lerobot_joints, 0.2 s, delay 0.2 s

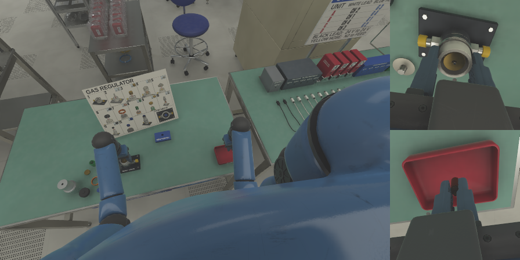R joints 24 -11 111 0 -100 -14, 342 -329 71, 0 0 -100, -17 -99 0, 11. L joints -3 8 90 0 -98 -7, 487 193 68, 0 0 -100, -17 -99 0, 43. Torso joints 794. Base. Camera 91 -25 882, 45 -19 -87, -39 -92 0
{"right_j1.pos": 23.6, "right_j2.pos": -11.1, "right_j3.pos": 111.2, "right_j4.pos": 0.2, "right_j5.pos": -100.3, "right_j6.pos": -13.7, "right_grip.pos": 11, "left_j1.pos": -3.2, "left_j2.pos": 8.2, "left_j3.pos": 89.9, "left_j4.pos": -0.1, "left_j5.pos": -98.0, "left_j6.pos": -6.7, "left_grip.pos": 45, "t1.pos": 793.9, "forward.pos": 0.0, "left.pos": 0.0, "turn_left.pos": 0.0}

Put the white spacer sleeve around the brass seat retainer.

{"right_j1.pos": 23.6, "right_j2.pos": -11.1, "right_j3.pos": 111.3, "right_j4.pos": 0.2, "right_j5.pos": -100.3, "right_j6.pos": -13.7, "right_grip.pos": 0, "left_j1.pos": -3.2, "left_j2.pos": 8.1, "left_j3.pos": 89.9, "left_j4.pos": -0.2, "left_j5.pos": -98.0, "left_j6.pos": -6.7, "left_grip.pos": 58, "t1.pos": 793.8, "forward.pos": 0.0, "left.pos": -0.1, "turn_left.pos": 0.0}
